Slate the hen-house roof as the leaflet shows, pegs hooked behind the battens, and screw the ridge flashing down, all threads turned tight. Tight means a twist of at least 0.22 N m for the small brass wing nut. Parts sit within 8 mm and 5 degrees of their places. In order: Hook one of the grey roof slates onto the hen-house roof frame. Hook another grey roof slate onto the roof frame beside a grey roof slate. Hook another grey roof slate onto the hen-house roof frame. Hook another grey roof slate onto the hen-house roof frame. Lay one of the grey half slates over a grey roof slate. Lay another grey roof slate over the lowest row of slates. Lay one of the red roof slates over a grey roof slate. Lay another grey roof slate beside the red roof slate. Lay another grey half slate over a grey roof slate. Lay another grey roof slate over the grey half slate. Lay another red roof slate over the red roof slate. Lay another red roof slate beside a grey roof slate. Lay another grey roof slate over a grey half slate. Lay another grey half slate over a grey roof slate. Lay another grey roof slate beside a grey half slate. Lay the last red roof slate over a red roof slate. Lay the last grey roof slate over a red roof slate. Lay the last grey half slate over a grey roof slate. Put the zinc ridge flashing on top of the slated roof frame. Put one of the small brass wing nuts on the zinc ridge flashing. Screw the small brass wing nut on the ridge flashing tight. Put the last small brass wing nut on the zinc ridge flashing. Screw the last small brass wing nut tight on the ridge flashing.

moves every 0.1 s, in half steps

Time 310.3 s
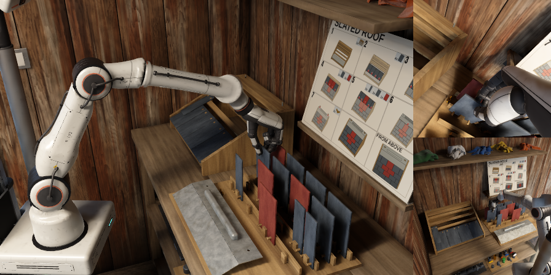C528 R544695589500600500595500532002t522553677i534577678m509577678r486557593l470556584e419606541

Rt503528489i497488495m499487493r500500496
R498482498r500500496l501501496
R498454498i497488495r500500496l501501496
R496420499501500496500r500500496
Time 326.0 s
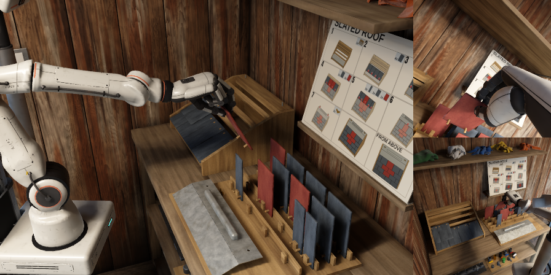C528 R510648573562577517574436519000t522555676i535575678m509577678r486561579l469559572e351600519

R470512604512492484500
R470514604510492486500
R470516602508492487500
R471518600508492485500
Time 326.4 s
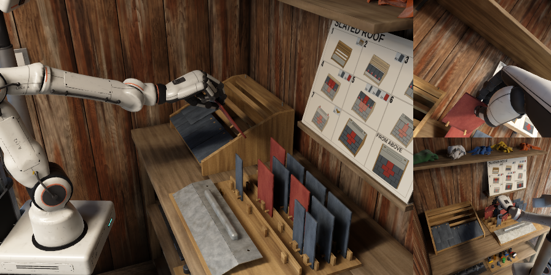C528 R504652596569568525566427519000t522555676i535575678m509577678r486561579l469559572e358598514

R473518598508492487500
R473520598506492487500
R473520596506492485500
R473520598508494485500
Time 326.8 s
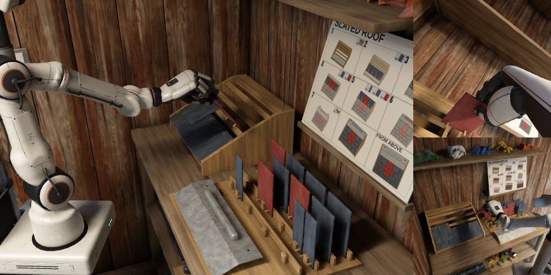C528 R498656618575559530556420518000t522555676i535575678m509577678r486561579l469559572e370596519

R473520599508496485500t504525491m498486493
R473518598505496483500
R473518596505496483500
R473518596505498483500
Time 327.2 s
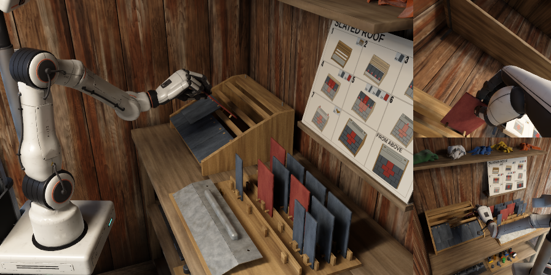C528 R493660640581549534546413516000t522555676i535575678m508577678r486561579l469559572e383596535

R471518596505498481500
R469518596505498481500
R469520594507498481500
R469524594507500479500
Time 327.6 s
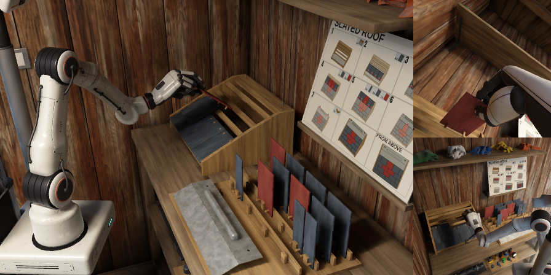C528 R487664662586536536533407513000t522555676i535576678m508577678r486561579l469559572e391602557

R473534583508502476500
R483546568508506476500
R497552543507506481500
R509552521504504487500
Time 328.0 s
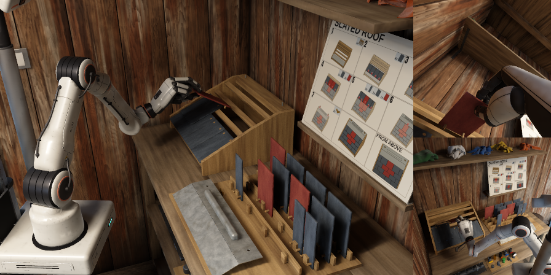C528 R484674676592521533520402507000t522555676i535576678m508577679r486561579l469559572e397615580

R515538504
R508516499
hold
hold
